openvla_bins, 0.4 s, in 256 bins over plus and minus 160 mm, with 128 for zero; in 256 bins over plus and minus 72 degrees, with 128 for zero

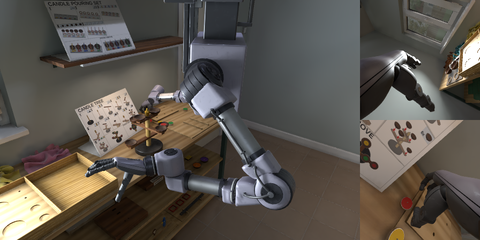R -219 -41 1849, 12 79 60, -88 -20 44, 29, tips 16 16 109, 24 76 110, 5 43 74, -11 40 66, -27 38 59. L -234 203 809, -67 73 -12, 73 68 5, 96, tips 15 12 123, 26 -105 124, 5 -106 125, -16 -106 122, -40 -102 103. Base. Camera 851, 1 -90 -44

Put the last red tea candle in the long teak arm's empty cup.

128 132 129 128 128 128 77 128 128 128 128 128 128 128 128 128 128 128 128 128 128 128 128 128 128 128 128 128 255 128 128 128 128 128 128 128 128 128 128 128 128 128 128 128 128 128 128
